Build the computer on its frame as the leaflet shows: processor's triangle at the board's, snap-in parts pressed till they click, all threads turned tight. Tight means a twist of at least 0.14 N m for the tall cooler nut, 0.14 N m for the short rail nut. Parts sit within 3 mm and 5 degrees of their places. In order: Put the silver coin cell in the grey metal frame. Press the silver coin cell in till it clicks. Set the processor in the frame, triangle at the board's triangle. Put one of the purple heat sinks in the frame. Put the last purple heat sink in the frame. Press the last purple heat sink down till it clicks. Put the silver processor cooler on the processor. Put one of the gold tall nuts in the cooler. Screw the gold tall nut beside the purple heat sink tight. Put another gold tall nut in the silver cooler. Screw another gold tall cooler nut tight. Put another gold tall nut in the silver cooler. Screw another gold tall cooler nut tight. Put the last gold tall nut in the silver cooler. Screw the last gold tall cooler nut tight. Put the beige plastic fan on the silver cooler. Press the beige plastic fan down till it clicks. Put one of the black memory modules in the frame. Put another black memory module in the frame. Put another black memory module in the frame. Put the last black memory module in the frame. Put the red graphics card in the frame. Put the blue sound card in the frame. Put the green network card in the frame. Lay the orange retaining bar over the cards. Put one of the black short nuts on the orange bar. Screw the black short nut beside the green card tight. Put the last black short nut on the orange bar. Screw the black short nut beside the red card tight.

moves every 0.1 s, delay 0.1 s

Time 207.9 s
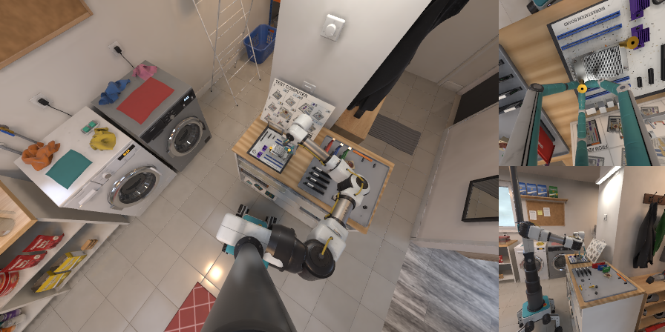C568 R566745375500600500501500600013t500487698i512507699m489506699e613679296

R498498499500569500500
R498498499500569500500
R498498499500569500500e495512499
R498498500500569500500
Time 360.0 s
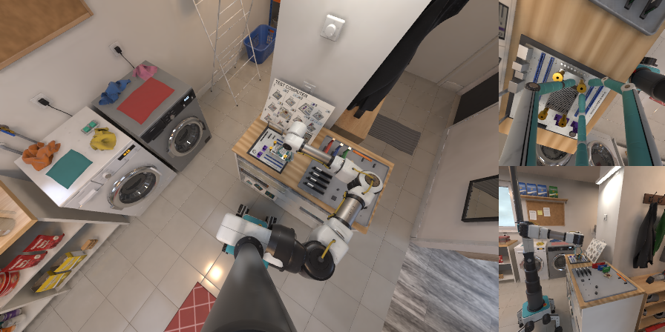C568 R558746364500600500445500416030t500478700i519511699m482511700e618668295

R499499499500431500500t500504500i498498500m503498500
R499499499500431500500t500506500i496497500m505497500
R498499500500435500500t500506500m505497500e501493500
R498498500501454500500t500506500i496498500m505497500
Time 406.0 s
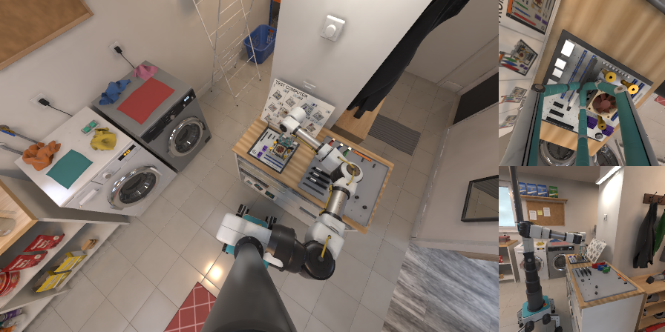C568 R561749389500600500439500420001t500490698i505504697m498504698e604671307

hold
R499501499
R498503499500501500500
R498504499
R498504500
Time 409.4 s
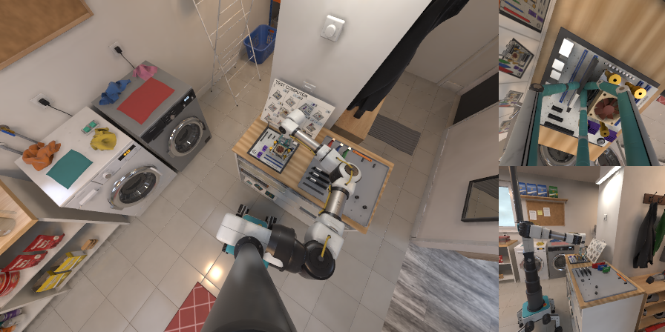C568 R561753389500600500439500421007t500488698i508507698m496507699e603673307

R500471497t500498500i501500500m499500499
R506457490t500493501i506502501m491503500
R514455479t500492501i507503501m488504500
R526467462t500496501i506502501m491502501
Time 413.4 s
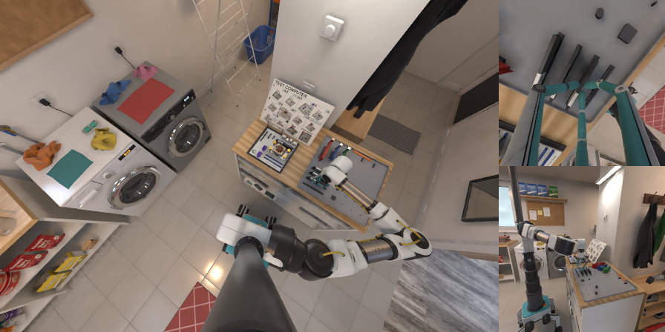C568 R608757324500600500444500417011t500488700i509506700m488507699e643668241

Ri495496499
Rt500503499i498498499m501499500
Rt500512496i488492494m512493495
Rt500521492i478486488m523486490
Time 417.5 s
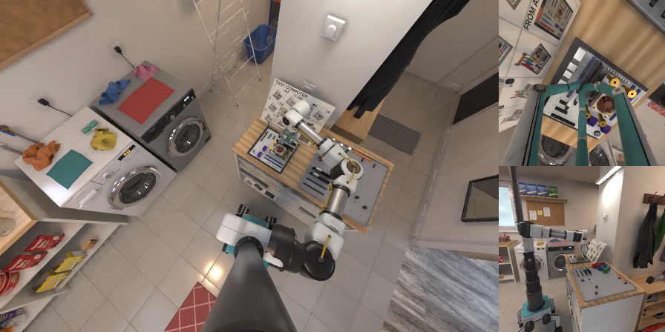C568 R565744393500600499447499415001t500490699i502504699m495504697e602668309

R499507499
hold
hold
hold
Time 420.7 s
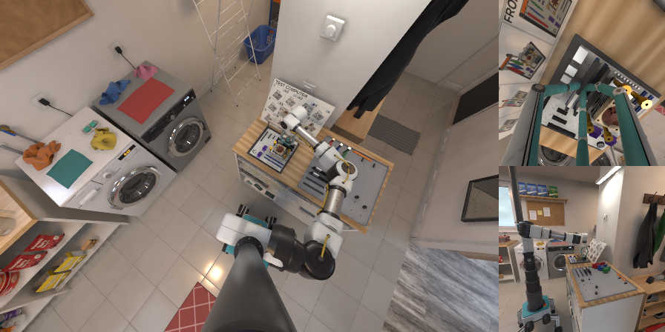C568 R565753394500600499446499416004t500490698i503507700m494506698e600672310

R498498498t500499500i501500499m498501500
Ri501501499
hold
R498496499m498502500
R498486498
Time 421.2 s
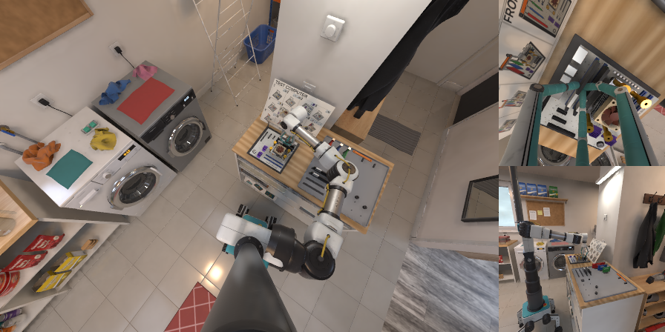C568 R565753393500600499446499416006t500488698i505507699m494506697e600672309

R500475497500501500500t500498500i502502500m496503500
R509470491500508499500t500492501i509504501m492503501
R518473483500518499500i510502501e523487486
R524482477500534500500t500497501m495501501e529493480
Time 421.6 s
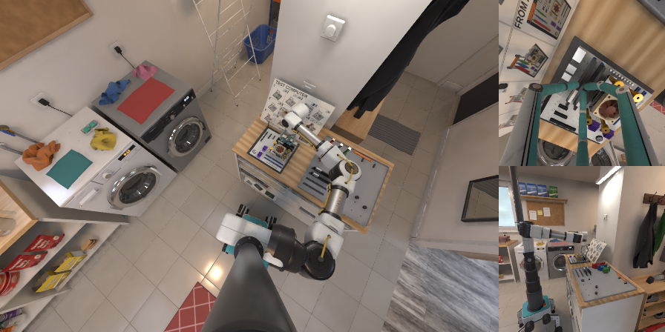C568 R566746392500600499444500417015t500485698i509509699m489509698e603669308

R527488474500548500500m498500501e530498477
R530495472500557500500e530504474
R532497470500560500500i501500500e531506470
R535499467500561500500e531506468
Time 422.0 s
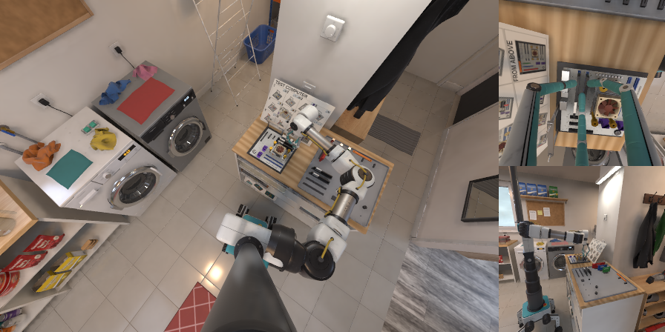C568 R575742384500600500411500455024t500482699i516510700m484510699e613668300

R536499465500561500500
R537499465500561500500
R537499466500561500500
R537499466500561500500
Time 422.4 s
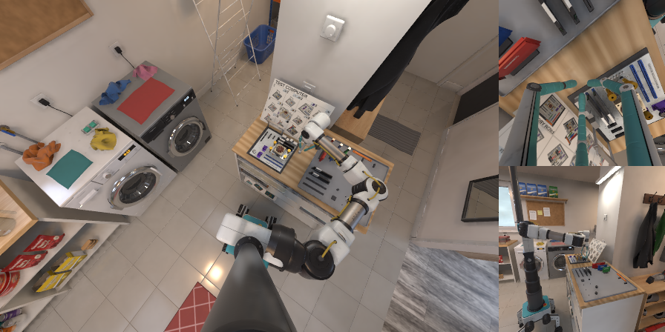C568 R588742373500600500404500527025t500482699i516510700m484510699e624670288

R537499466499561500500e523502463
R537499465499560500500e522500461
R537499466500560500500e521499460
R535499466500561500500e519500460
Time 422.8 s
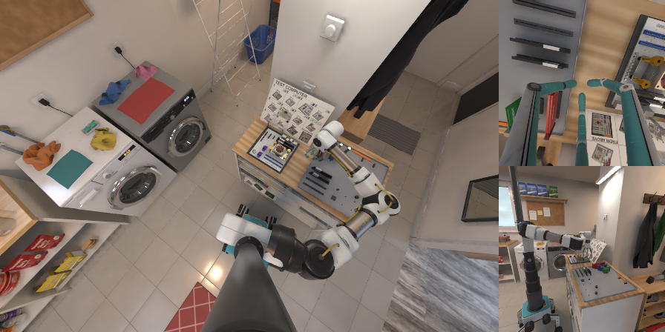C568 R601742361500600500447500585025t500482699i516510700m484510699e632671274

R534500468500561500500
R530501471500560500500
R527502475500556500500
R523508477500543500500
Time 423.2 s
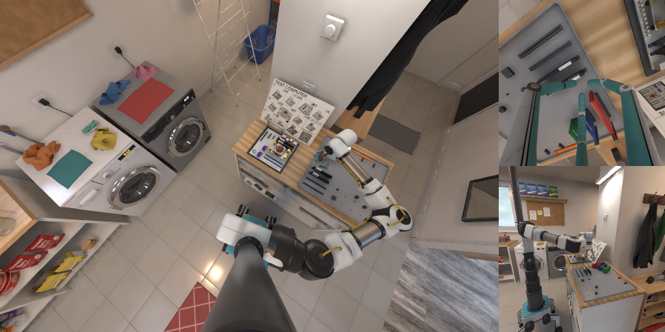C568 R613742350500600500517500598025t500482699i516510700m484510699e638671261

R521513480500527500500
R514519486500513500500
R506520493
R500515498
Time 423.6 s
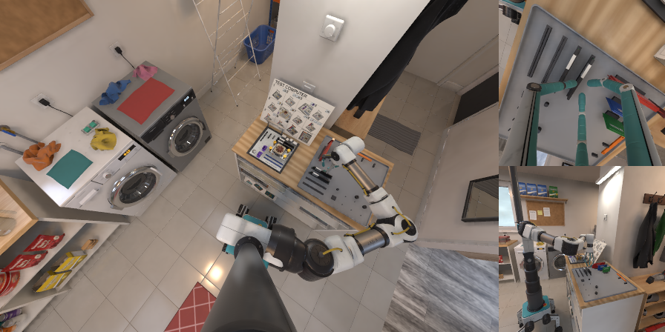C568 R621746343500600500555500584025t500482699i516510700m484510699e640673253

R498507500
hold
hold
R499499499
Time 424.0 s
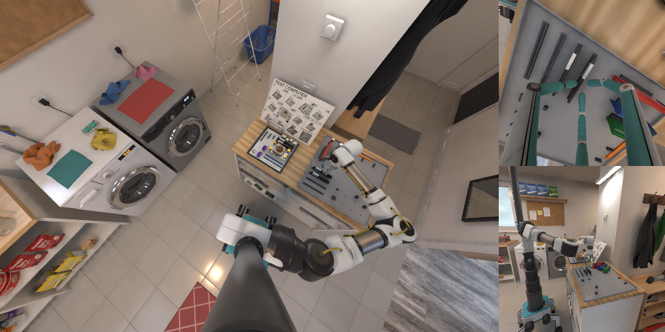C568 R621750342500600500556500583025t500482699i516510700m484510699e640674252

R499500499
R498505499
R496511499
R496515500
R497514500e499502501
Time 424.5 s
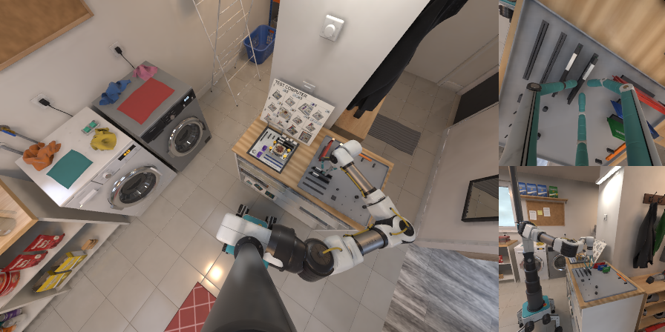C568 R621752342500600500556500583025t500482699i516510700m484510699e640675252

hold
R499503499
hold
Rt500502500i498498500m502499500
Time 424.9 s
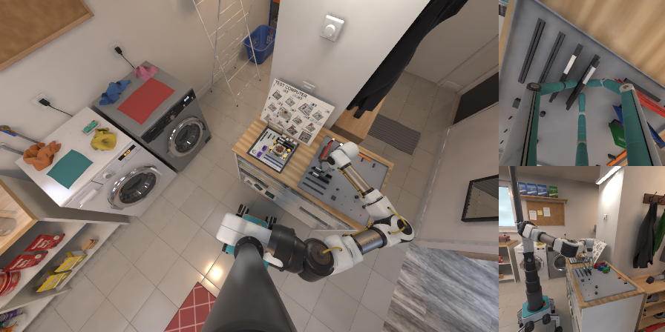C568 R620757342500600500556500583025t500482699i516510700m484510699e639676253

Rt500504500i496497500m503498500
Rt500504500i496497500m503498500
Rt500504500i495498500m503498500
Rt500504500i495498500m503498500
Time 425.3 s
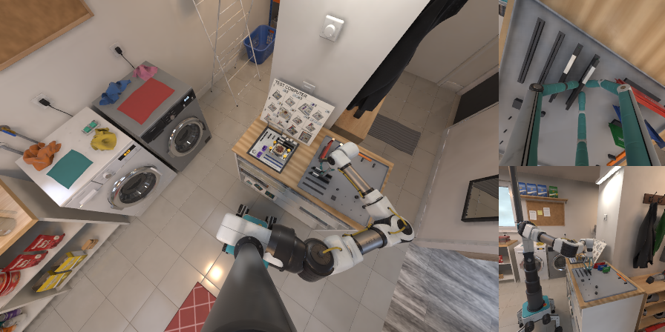C568 R620757342500600500556500583016t500486699i512507700m487508699e639676253

Rt500504500i495498500m503498500
Rt500500501i496497500m503498501
Rt500499500i495496499m504498500
Ri495496500m499500500
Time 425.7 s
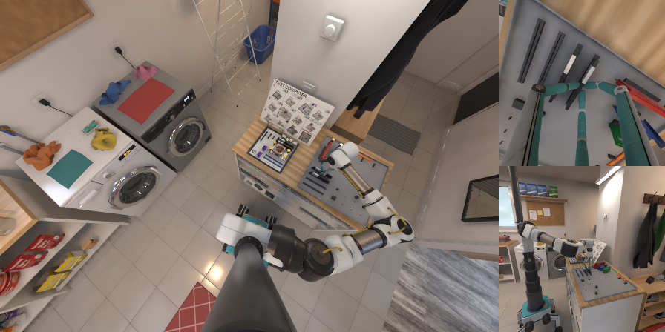C568 R620757342500600500556500583009t500487700i507505700m490506700e639676253

Rt500503499i499498499m502499499
Rt500512496i489492494m512493495
Rt500521492i478486488m524486489
Rt500526489i471482483m528483485
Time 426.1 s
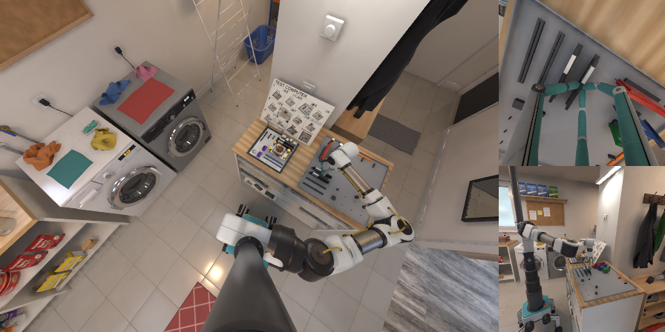C568 R620757342500600500556500583003t500489699i504504699m495504698e639676253

Rm526483486
Rt500524490i473481484m526483485
Ri473482484
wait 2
R498488500
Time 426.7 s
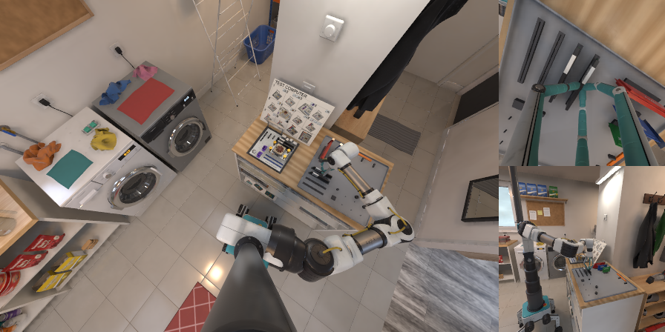C568 R620757342500600500556500583001t500490698i503504699m496504698e639676253

R498477500
R498466500
R499462499
R499466499
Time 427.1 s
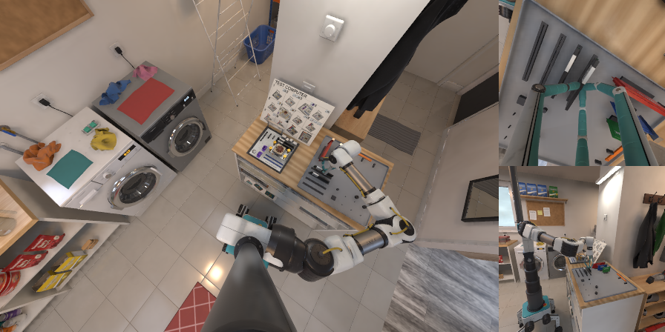C568 R620751342500600500556499583001t500490698i503504699m496504698e640674252

R499472499
R498483499
hold
hold
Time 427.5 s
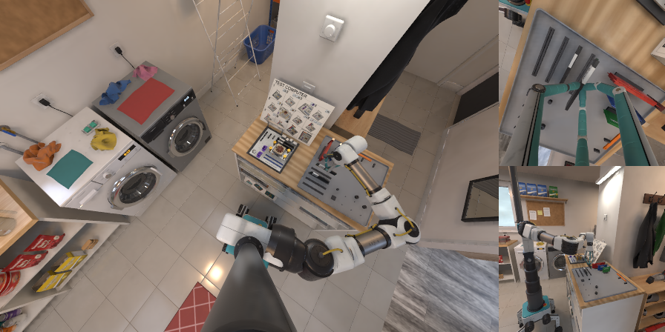C568 R620741342500600500556499583001t500490698i503504699m496504698e641670253

hold
R499485499
R496472500
R481464504
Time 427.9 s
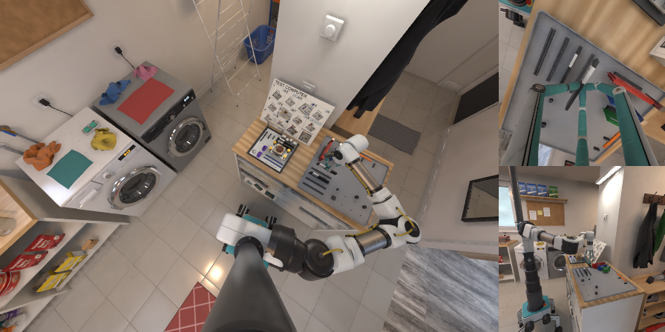C568 R620738342500600500556500583001t500490698i503504699m496504698e640670253

R463467510499500500500
R443479516e490497534
R432491520499501500500e485501542
R425501521
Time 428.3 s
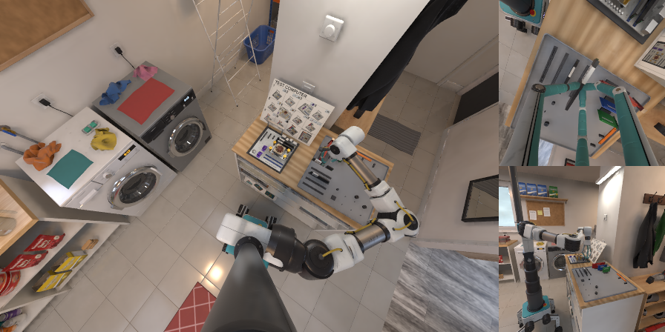C568 R607728347500600500556500583001t500490698i503504699m496504698e639667260

R423504521
R423506521
R423506521500500501500
R423506521
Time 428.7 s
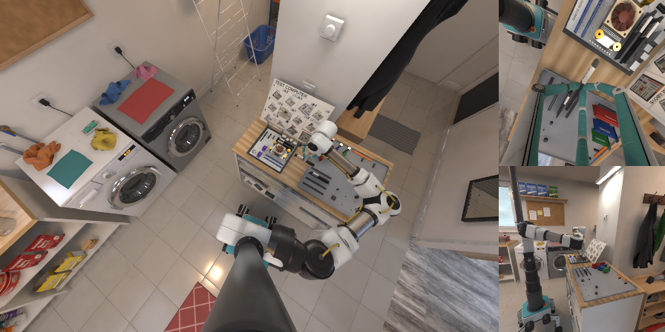C568 R581730354500600499556501583001t500490698i503504699m496504698e631670277

R424507521e462507547
R425511521
R431516520500501500500
R447527514
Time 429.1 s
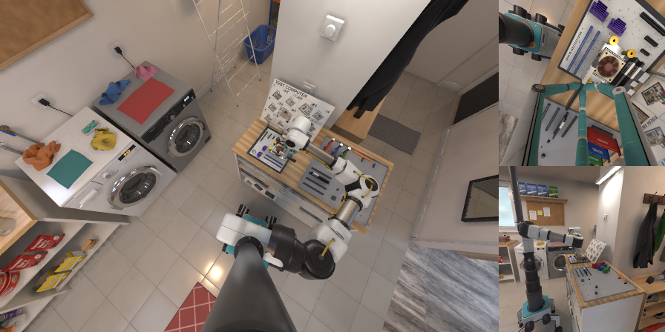C568 R555734362500600499556501583001t500490698i503504699m496504698e618673294

R466535508
R484536503
R494530500
R498518499
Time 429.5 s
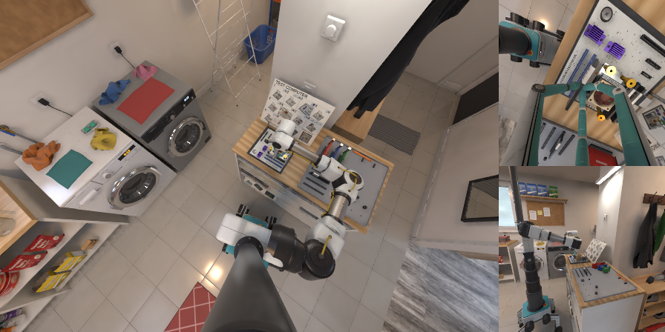C568 R545745365500600498557502582001t500490698i503504699m496504698e609680301

hold
hold
hold
R498500500
R498501500
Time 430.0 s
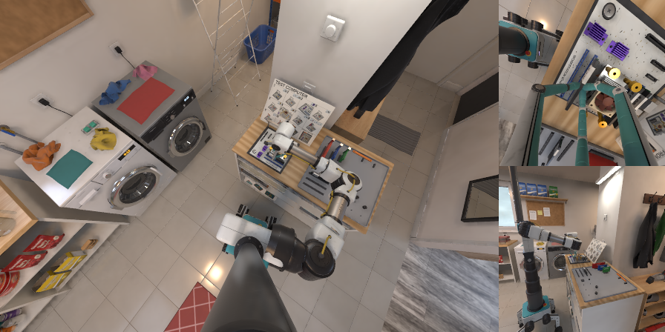C568 R544749365500600498557501582001t500490698i503504699m496504698e608682300

R497503500
R497504500
R498504499
R498504499
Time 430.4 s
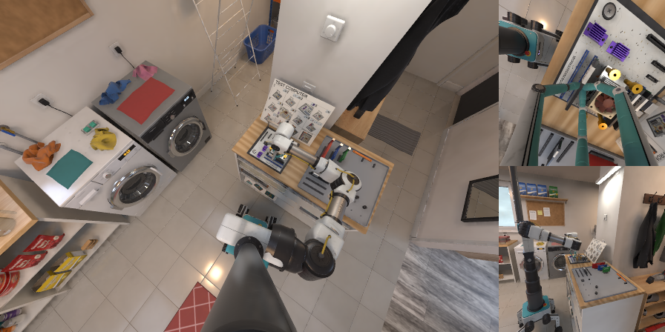C568 R544750365500600498557501582001t500490698i503504699m496504698e608683300

R499504499
R499504500
R499504500
hold
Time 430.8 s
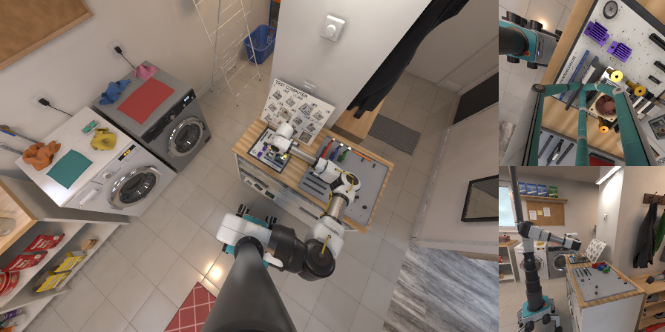C568 R544752365500600499557501582001t500490698i503504699m496504698e608684300

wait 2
R499503499
R499505499
R499507499
R499508499500500499500
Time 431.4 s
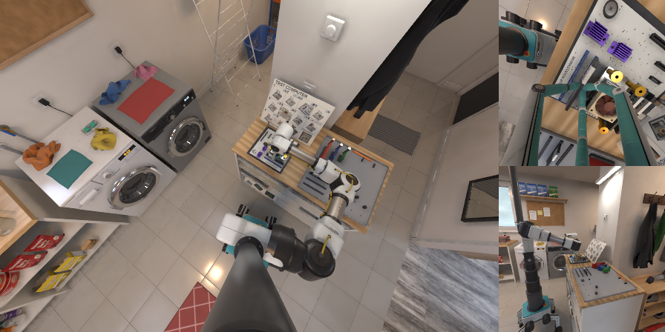C568 R544752366500600499557501582001t500490698i503504698m496504698e608684301

R499510499
R499511499t500523491
R499512499
R499513499
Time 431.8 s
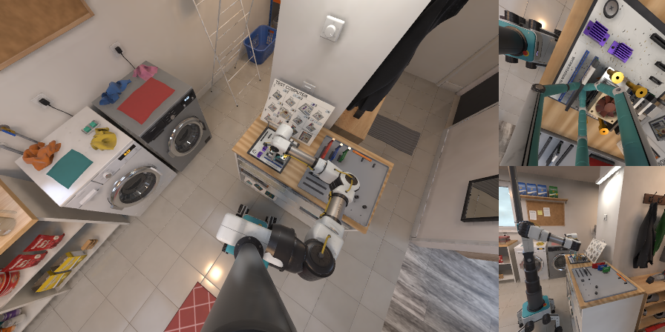C568 R544753366500600499557500582001t500490698i503504698m496504698e607685301

hold
hold
hold
R500503499t500518493i480486489m520487490
R500497499t500506498i493495497m507495497e503495500
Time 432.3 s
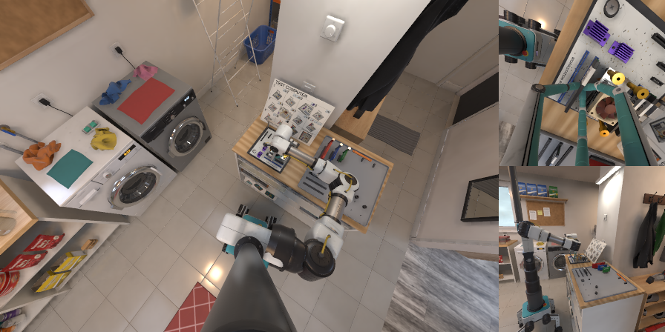C568 R544754367500600499557500582001t500490698i503504698m496504698e607685301

R500496499t500499500i501500500m499500500
Rt500499500i501500500m499500500
Rt500499500i501501500m499501500
Rm499500500
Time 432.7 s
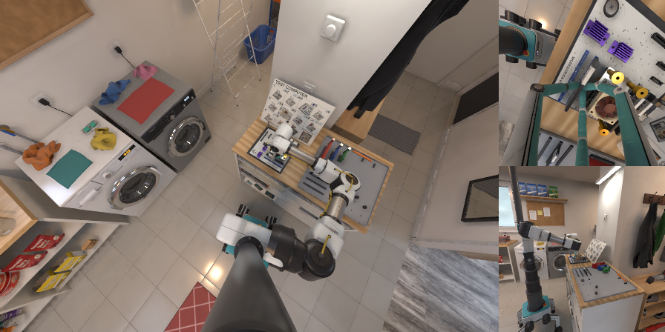C568 R544753365500600499557501582006t500488698i505505699m494505698e607684300

hold
R498497499t500500499
R498486499i500500499
R500473499t500498500i502500499m499501499
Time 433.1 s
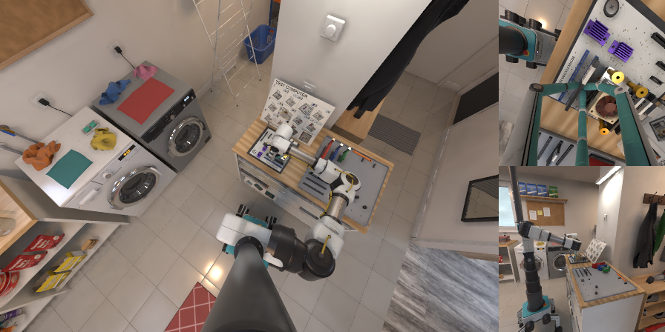C568 R544753365500600499557501582007t500487698i505506699m493506698e608684300

R508460495t500494501i510504500m492504500
R520456490i510504501m491504501
R539466482t500497501
R555481475
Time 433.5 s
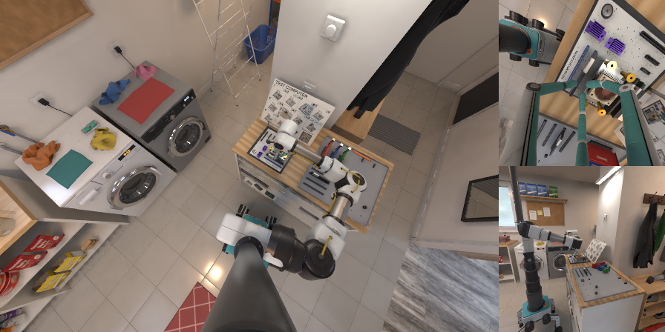C568 R549740363500600499557500582023t500481699i515510699m485509699e611679299

R564495471500500500500i501500501m499500501e546492452
R567501469
R567504469500499500500
R568505469
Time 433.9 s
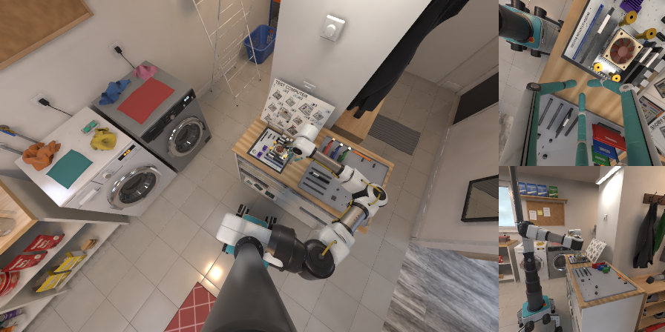C568 R570738353500600500557500582025t500481699i516510700m484510700e625675285

R567505469
R567505469
R566505470
R563507471e519490447
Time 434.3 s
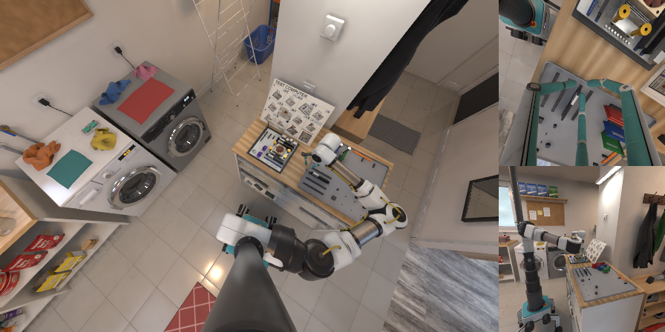C568 R594740343500600500556500583025t500481699i516510700m484510700e636674265

R555512475e514491455
R543518480
R526522488
R511523494
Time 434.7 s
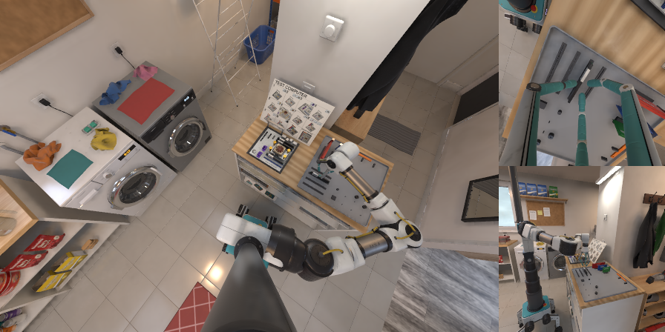C568 R612745335500600500556501583025t500481699i516510700m484510700e641671249

R502516498
hold
R498501500
R498499500501500500500
